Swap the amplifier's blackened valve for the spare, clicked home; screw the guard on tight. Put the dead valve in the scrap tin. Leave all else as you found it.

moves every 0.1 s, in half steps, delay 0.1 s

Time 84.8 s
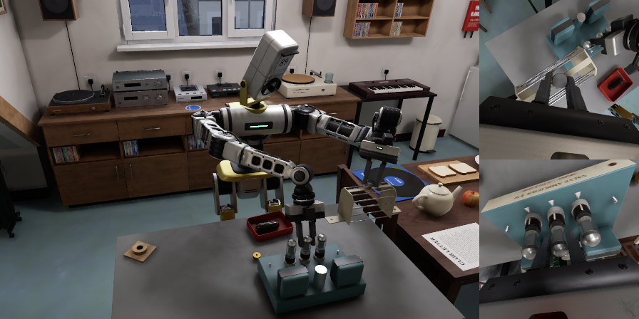C529 R559692458510591459597500524027e491636517 L607652483476587456412500548025e630648563

R500508500
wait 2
R500510500
R500514500
R500520500
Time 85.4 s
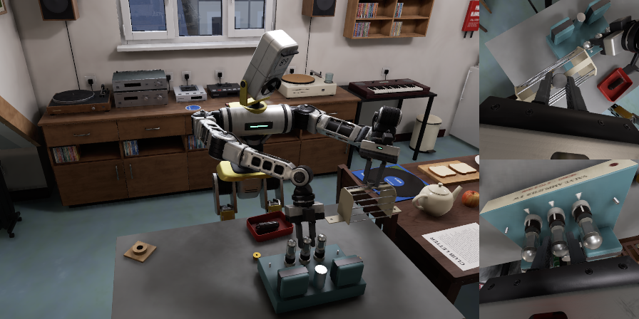C529 R559693458510590459597500524027e491637517 L607652483476587456412500548025e630648563

R500524500
R500526500
R499528498
hold
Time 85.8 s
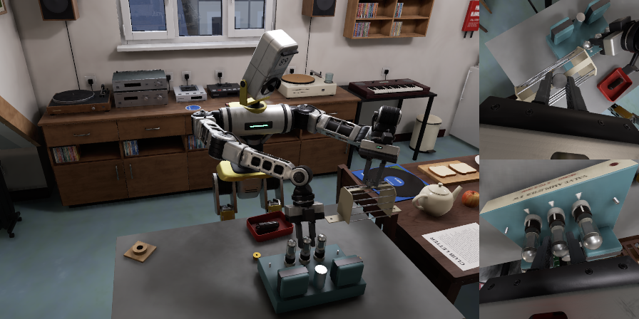C529 R559693458511590458597500524027e491637517 L607651484476587456412501548025e630648563

hold
hold
R500518500
R500508500
R500502500
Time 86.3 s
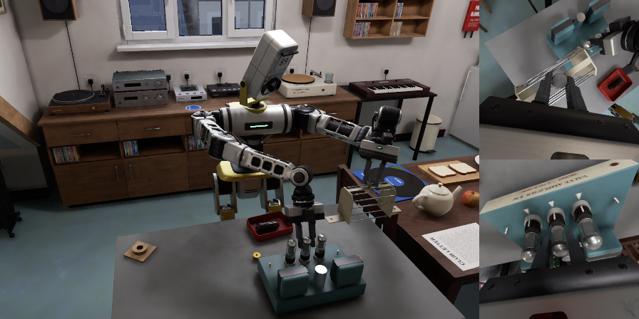C529 R559693458510590458597500524027e491637517 L607652483476587456412500548025e630648563

R500498500
R500496500
hold
hold
R500500500500500500500
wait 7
R500500500500500500510
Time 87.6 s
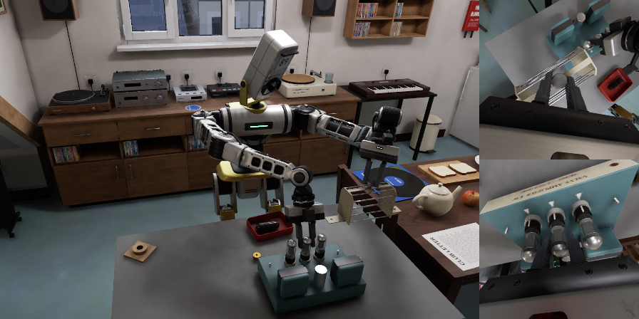C529 R559693458510590458597500524027e491637516 L607652483476587456412500548025e630648563

R500500500500500500505
hold
hold
R500492500
